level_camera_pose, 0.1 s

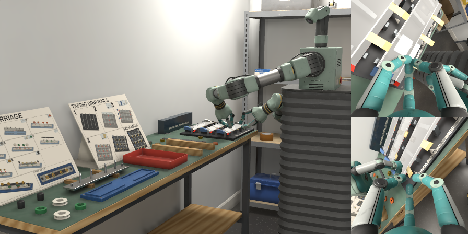R 367 443 2478, -71 59 39, 51 81 -28, 17, tips 0 -16 147, 14 8 147, -14 8 146. L 297 455 2501, 40 80 45, 63 -59 50, 1, tips 0 11 146, 11 3 147, -1 -3 144. Base. Camera 505, 0 16 99, 100 0 0
R592611869429559539551581472017t500500500i500500500m500500500 L574614875540580545563441550001t500500500i500500500m500500500 B500500500

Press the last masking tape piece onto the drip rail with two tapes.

R590607872429559539551581472026t500492500i507504500m493504500 L568602864540580545563441550049t500529502i527484501m470484503
